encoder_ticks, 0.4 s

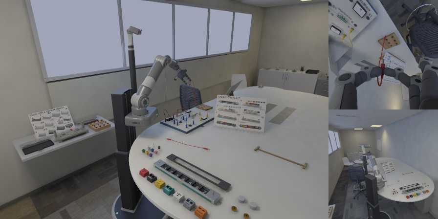R joints -62 39 29 71 -82 79 -28, 344 695 310, 60 21 -77, -34 94 -1, 4, tips 0 -16 159, 30 95 176, 0 11 161, -30 95 176. Torso joints 973. Base. Camera 686 -1408 798, -27 90 -35, 96 28 -2
1342,2488,2381,2853,1118,2945,1726,4,0,-16,159,30,95,176,0,11,161,-30,95,176,973,0,0,2048

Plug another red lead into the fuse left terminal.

1338,2505,2376,2853,1110,2925,1743,0,0,0,148,30,95,176,0,-13,144,-30,95,176,973,0,0,2048
